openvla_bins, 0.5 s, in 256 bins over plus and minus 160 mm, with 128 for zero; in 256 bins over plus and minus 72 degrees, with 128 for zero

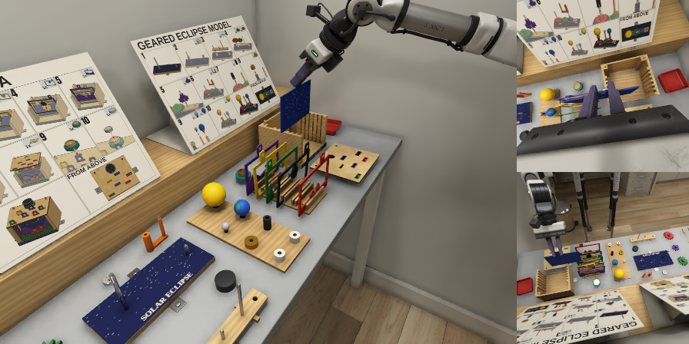R 101 -232 804, -49 46 74, 57 -47 67, 19. Base. Camera 1260, -4 -83 -55

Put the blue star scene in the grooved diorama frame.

126 99 195 128 128 128 0 128 128 128
